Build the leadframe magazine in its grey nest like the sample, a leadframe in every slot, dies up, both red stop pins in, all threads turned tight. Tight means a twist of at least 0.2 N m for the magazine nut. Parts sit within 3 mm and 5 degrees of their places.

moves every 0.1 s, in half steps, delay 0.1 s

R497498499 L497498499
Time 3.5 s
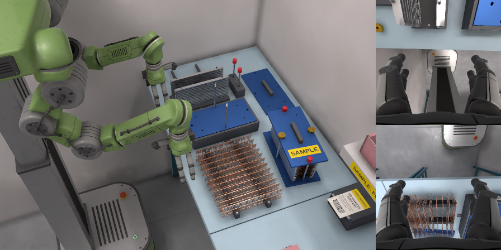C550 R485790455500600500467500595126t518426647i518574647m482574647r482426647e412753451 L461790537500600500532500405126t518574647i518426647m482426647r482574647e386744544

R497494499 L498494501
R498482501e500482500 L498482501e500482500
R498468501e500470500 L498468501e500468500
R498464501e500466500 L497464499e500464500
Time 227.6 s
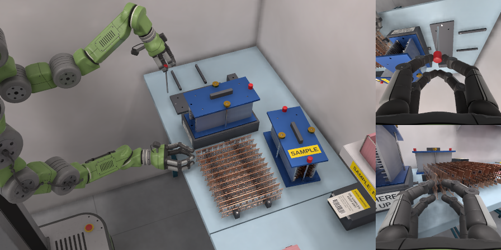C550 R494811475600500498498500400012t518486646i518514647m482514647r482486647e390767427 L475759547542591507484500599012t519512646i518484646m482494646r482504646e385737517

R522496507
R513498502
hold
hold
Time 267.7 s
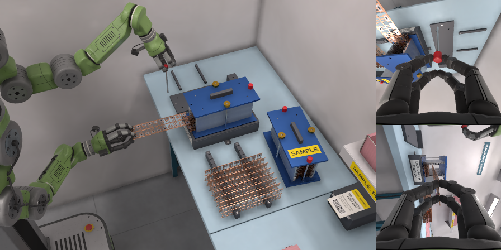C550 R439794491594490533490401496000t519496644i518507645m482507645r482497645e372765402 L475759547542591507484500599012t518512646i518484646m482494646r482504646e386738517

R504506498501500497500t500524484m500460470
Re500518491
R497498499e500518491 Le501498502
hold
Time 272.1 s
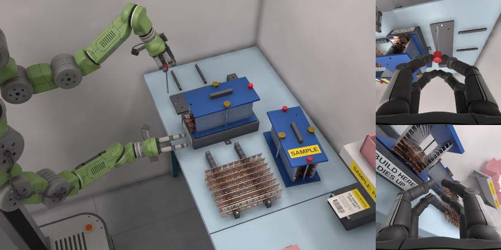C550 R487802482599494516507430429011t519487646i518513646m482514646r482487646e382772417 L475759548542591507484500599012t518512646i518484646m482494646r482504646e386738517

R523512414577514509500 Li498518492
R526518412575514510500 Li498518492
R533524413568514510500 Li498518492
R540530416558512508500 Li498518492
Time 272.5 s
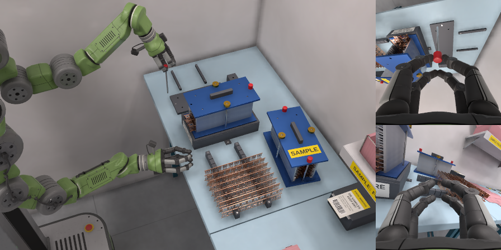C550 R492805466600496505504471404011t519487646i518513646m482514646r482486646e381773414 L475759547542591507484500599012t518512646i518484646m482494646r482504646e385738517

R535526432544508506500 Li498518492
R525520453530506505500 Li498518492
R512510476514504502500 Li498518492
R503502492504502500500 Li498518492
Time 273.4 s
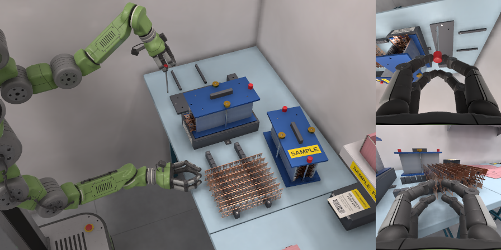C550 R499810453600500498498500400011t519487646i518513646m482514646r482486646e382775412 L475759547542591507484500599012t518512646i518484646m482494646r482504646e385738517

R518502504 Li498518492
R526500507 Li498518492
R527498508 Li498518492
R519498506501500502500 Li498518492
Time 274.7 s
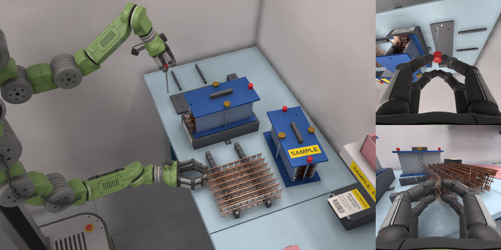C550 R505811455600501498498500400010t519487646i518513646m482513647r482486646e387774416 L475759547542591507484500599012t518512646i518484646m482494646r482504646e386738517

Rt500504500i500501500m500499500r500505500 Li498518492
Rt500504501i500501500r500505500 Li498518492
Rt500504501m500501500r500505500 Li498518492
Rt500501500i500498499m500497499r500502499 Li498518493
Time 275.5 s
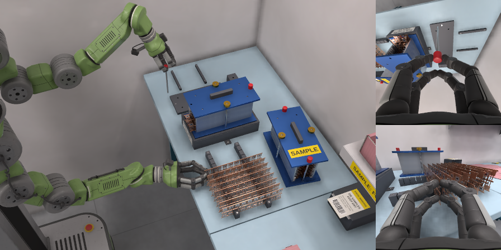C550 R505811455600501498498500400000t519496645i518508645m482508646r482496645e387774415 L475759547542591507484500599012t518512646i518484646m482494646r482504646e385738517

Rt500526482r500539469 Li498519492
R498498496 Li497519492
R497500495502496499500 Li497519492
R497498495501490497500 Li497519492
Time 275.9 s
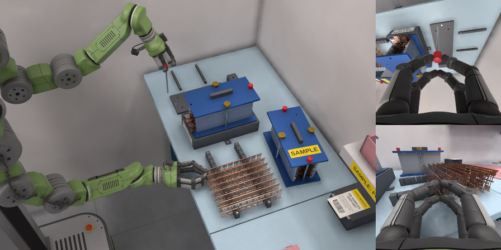C550 R505811455600501499499500400000t519497644i518508645m482508646r482497645e387774415 L475759548542591507484500599012t518512646i518484646m482494646r482504646e385738517

R494498492499478498500 Li497519492
R491496491500470500500 Li497519492
R488496490502468499500 Li497519492
R489498492500472500500 Li497519492
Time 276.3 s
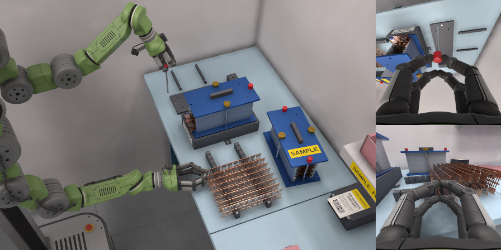C550 R504810454599500513513500401000t519497644i518508645m482507645r482497645e383775411 L475759547542591507484500599012t518512646i518484646m482494646r482504646e385738517

R495500494500482500500 Li497519492
R496494497500490500500 Li497519492
R497474499 Li497519492
R497450499 Li497519492
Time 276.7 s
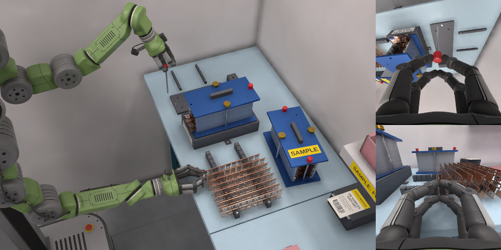C550 R503810453596501527527500404000t519497644i518507645m482507645r482497645e379777407 L475759547542591507484500599012t518512646i518484646m482494646r482504646e386738517

R491432496501498497500 Li497519492
R473428492498496496500i500461471m500460470 Li497519492
R441440486494494497500 Li497519492
R413456484483492493500 Li497519492
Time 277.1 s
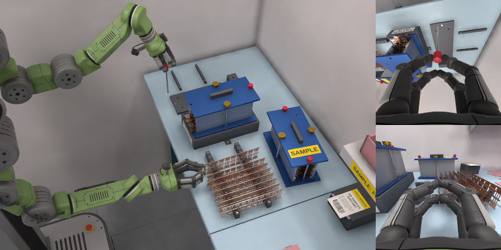C550 R501799452596501529529499404000t519497645i518507645m482507645r482497645e373775405 L475759547542591507484500599012t518512646i518484646m482494646r482504646e385738517

R405472495465496484500 Li497519492
R408484510450498478500 Li497519492
R413492518442500476500 Li497519492
R417496518440500475500 Li497519492
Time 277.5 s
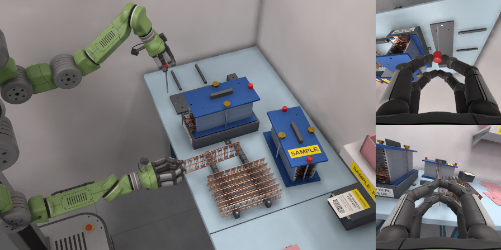C550 R483792451595500532531475408000t519497645i518507645m482507645r482497645e358770397 L474759547542591507484500599012t518512646i518484646m482494646r482504646e386738517

R420496519440502475500 Li497519492
R419496517441502474500 Li497519492
R417496518441500474500 Li497519492
R417494518440500475500e509484448 Li497519492e500498500
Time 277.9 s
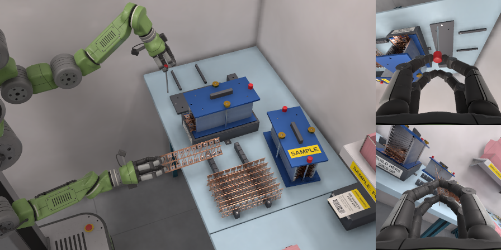C550 R464792455595497531521431431000t519497645i518507645m482507645r482497645e354761385 L475759547542591507484500599012t518512646i518484646m482494646r482504646e386738517

R417494518440502475500 Li497519492
R421494525442502476500 Li497519492
R425498546445502477500 Li497519492
R432498569451502476500 Li497519492
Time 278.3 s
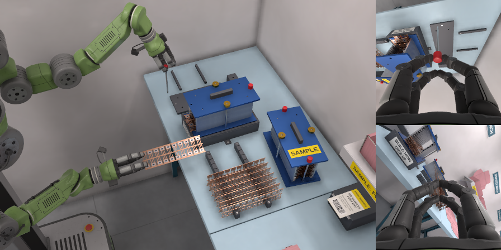C550 R449791459595495532509408461000t519497645i518507645m482507645r482497645e358759378 L475759547542591507484500599012t518512646i518484646m482494646r482504646e386738517

R447498593461500477500 Li497519492
R460498604472500481500 Li497519492
R475498603479500486500 Li497519492
R486498591486500490500 Li497519492
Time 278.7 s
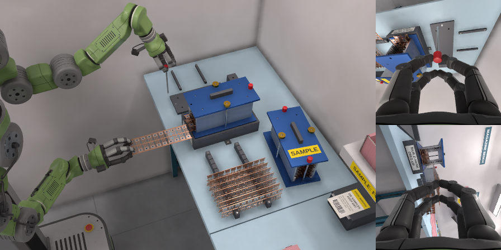C550 R438791475594491533494401489000t519497645i518507645m482507645r482497645e370762387 L475759547541591507484500599012t518512646i518484646m482494646r482504646e386738517

R502498569 Li497519492
R511498544 Lt501487494i497519492
R510498520 Li497519492
Li497519492
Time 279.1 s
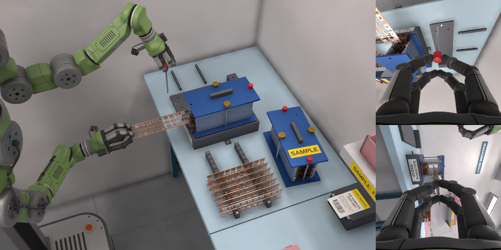C550 R438791491594488533489401495000t519497645i518507645m482507645r482497645e372766400 L475759548542591507484500599012t519512646i518484646m482494646r482504646e385738517

Lt500487494i497519492
Rt500525483r500539469 Li497519492
R499500498499500498500 Li497519492
R501508497 Li497519492
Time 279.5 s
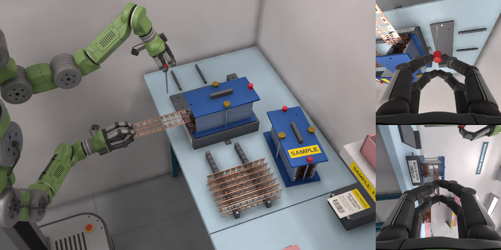C550 R438791491594489533490401495000t519497645i518507645m482507645r482497645e372766401 L475759547542591507484500599012t519512646i518484646m482494646r482504646e385738517

R505516497 Li497519492
R505520497 Li497519492
R504516495 Li497519492
R503508496 Li497519492
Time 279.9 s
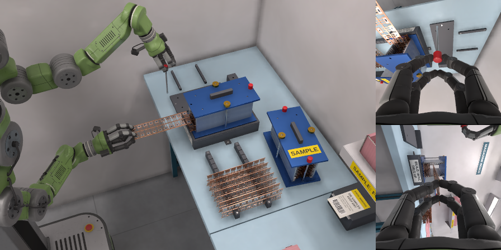C550 R439794491594488533489401496000t519497645i518507645m482507645r482497645e372766402 L475759547542591507484500599012t519512646i518484646m482494646r482504646e385738517

Li497519492
Li497519492
Li497519492
R500500500 Li497519492
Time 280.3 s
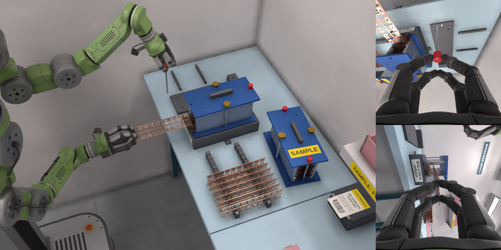C550 R440795491594488533489401496000t519497645i518507645m482507645r482497645e372767402 L475759547542591507484500599012t519512646i518484646m482494646r482504646e385738517

R513500502 Li498519492
R524500508500500500500 Lt499487494i498519492
R533500512 Li498519492
R542500516498500505500 Li498519492
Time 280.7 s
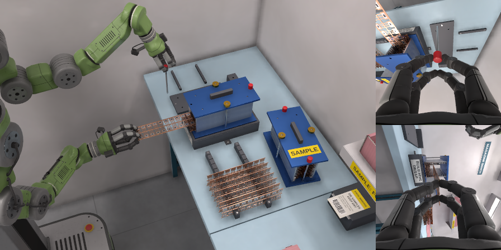C550 R444795492594489533490401496000t519497645i518507645m482507645r482497645e372767404 L475759547542591507484500599012t519512646i518484646m482494646r482504646e385738517

R558498524496502509500 Li498519492
R573498527495502512500 Li498519492
R585500530495500512500 Li498519492
R593500531496500509500 Li498519492
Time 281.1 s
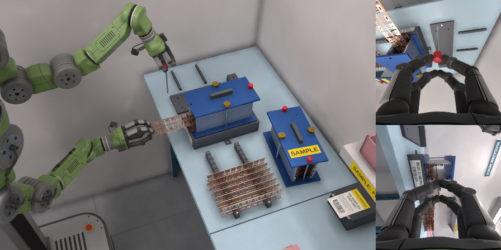C550 R457796498594495533495400499000t519497645i518507645m482507645r482496645e374767410 L475759547542591507484500599012t519512646i518484646m482494646r482504646e385738517

R595500532 Li498519492
R595500532500500504500 Li498519492
R595502532 Li498519492
R590500530499500503500 Li498519492
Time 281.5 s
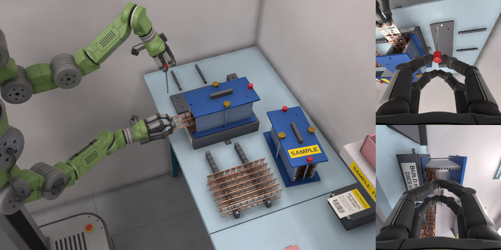C550 R477796505595498532499400499000t519496645i518507645m482507645r482496645e381766421 L475759548542591507484500599012t519512646i518484646m482494646r482504646e385738517

R573500523 Li498519492
R550498514 Li498519492
R523500506 Li498519492
Li498519492
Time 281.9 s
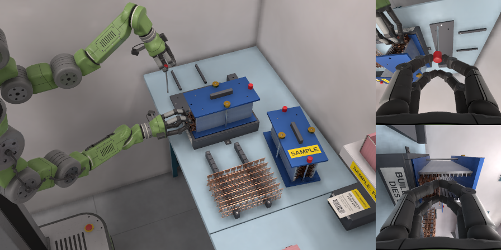C550 R491796509595499532499400500000t519496645i518507645m482507645r482496645e391764431 L475759548542591507484500599012t519512646i518484646m482494646r482504646e385738517

Li498519492
Li498519492
R499498498 Li498519492
Rt500524485i500462473m500462472r500538470 Li498519492
R499498498498500501500t500512494i500480489m500479489r500521488 Li498519492
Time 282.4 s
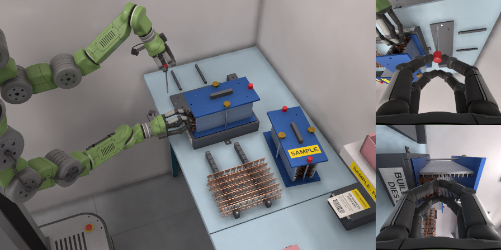C550 R491796509595499532499400500000t519496645i518507645m482507645r482496645e392764432 L475759547542591507484500599012t519512646i518484646m482494646r482504646e385738517

Rt500500499i500499500m500499500r500501500 Li498519492
Rt500499500i500501500m500501500r500499500 Li498519492
Rt500499500i500501500m500501500r500499500 Li498519492
R499500498t500499499i500501499m500502499r500499499 Li498519492
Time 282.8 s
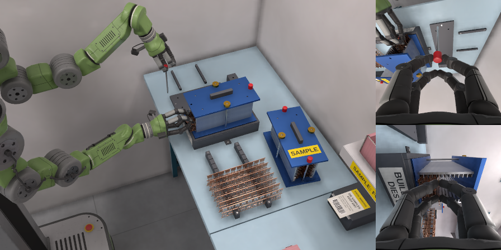C550 R491796510595500532500400501000t519494645i518509645m482508646r482494646e391763432 L475759548542591507484500599012t519512646i518484646m482494646r482504646e385738517

Rt500497499i500502499m500502499r500498499 Li497519492
Rt500496499i500503499m500503499r500497499 Li497519492
Rt500497500i500503500 Li497519492
Ri500501500m500501500r500498500 Li497519492
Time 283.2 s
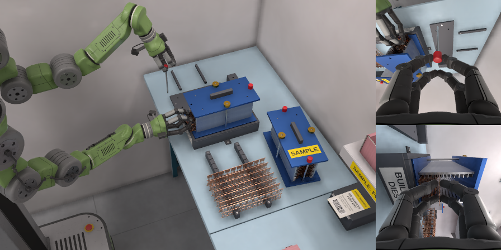C550 R491796510595500532500400501004t519491644i518511644m482511645r482493645e392763432 L475759548542591507484500599012t519512646i518484646m482494646r482504646e385738517

Ri500499501m500499501 Li497519492
R486498494r500499501 Li497519492
R466498486t500500501i500498500r500499501 Li497519492
R454500472510502502500t500498501i500499500m500501500r500497501 Li497519492
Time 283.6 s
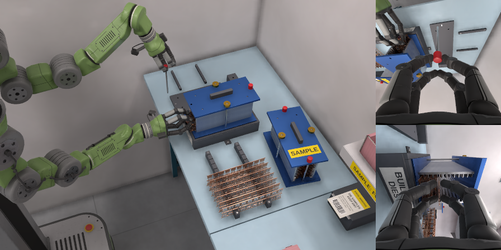C550 R491796509595500532500400501005t519491644i518512645m482511645r482491645e391764431 L475759548542591507484500599012t519512646i518484646m482494646r482504646e385738517

R453502457522504502500t500497502i500501501r500496501 Li497519492
R472506438541508506500i500502501m500502501 Li497519492
R500512419563512508500t500497501i500503501m500502501r500497501 Li497519492
R519516407578514511500m500502501 Li497519492
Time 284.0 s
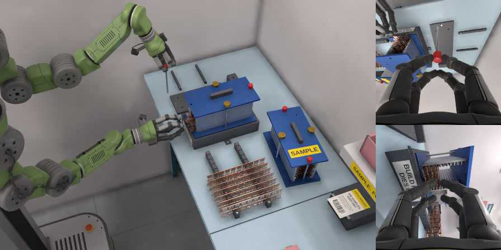C550 R482797501595498530503401486008t519488646i518512646m482512646r482488646e384766423 L474759547542591507484500599012t519512646i518484646m482494646r482504646e385738517

R523516405582514511500 Li497519492
R523516405584516510500 Li497519492
R523516405582516511500 Li497519492
R523516402582516511500 Li497519492
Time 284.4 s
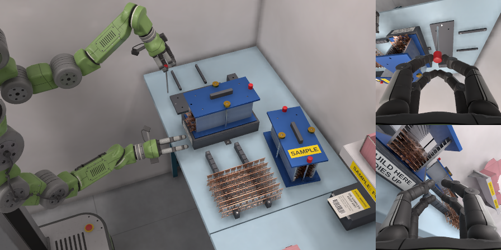C550 R487801481598493517506425434011t519486646i518514646m482514647r482487647e382771416 L475759547542591507484500599012t519512646i518484646m482494646r482504646e385738517

R527518400581514512500 Li497519492
R534524401573514510500 Li497519492
R541532406563512508500 Li497519492
R540528421548510506500 Li497519492
